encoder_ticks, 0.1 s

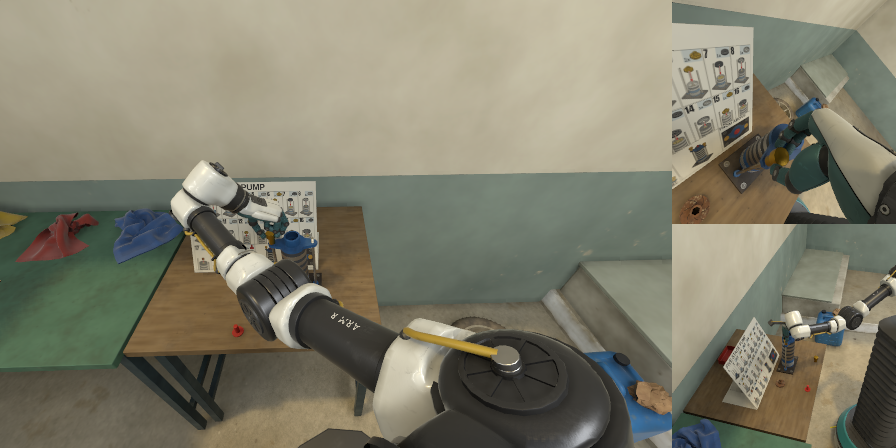R joints 58 -4 42 -39 -110 103, 591 -297 243, 1 0 -100, -32 -95 -1, 20, tips 16 29 124, 24 64 125, 5 63 125, -10 42 56, -22 41 51. Torso joints 444. Base. Head -42 41. Camera 57 -60 756, 56 -50 -65, -67 -75 0
2704,2003,2523,1608,799,3215,20,16,29,124,24,64,125,5,63,125,-10,42,56,-22,41,51,444,0,0,2048,1574,2510

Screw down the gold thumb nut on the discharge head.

2640,1998,2645,1583,841,3054,20,16,28,124,23,66,125,5,65,125,-11,42,57,-21,41,51,444,0,0,2048,1574,2510
